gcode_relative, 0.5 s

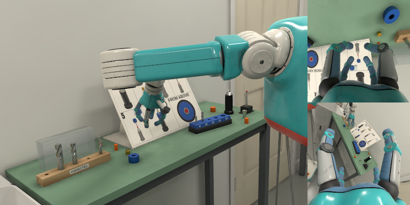R 378 -257 310, 16 97 -17, 97 -19 -14, 126, tips 0 -73 123, 72 0 123, 0 72 123, -72 0 123. L 404 468 117, 37 9 -92, -83 48 -28, 39, tips 0 26 123, 26 0 123, 0 -26 123, -26 0 123. Base. Camera -744 698 493, 94 -21 -26, -23 -97 -6

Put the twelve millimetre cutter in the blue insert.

T2 G91 G1 X-23.2 Y115.6 Z-6.0 A1.1 B-2.0 C-1.1 S39.2
